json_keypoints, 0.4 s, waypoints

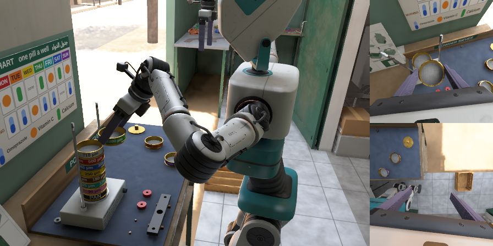R 373 -414 1279, 0 0 -100, 0 -100 0, 128. L 444 337 1148, 57 1 -82, 2 -100 0, 82. Base. Camera -41 1078 1596, 29 -86 -43, -94 -33 3
{"right": {"points": [372.6, -414.5, 1399.0, 372.7, -340.5, 1279.1, 372.7, -488.5, 1279.0]}, "left": {"points": [375.8, 336.2, 1246.5, 445.6, 286.5, 1148.2, 443.2, 388.4, 1147.8]}, "base": [0.0, 0.0, 0.000]}

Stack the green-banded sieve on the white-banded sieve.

{"right": {"points": [372.9, -414.6, 1398.9, 373.0, -340.6, 1278.9, 372.9, -488.6, 1278.9]}, "left": {"points": [411.4, 361.8, 1245.2, 486.2, 325.6, 1147.2, 473.5, 416.7, 1147.1]}, "base": [-0.1, 0.0, 0.000]}
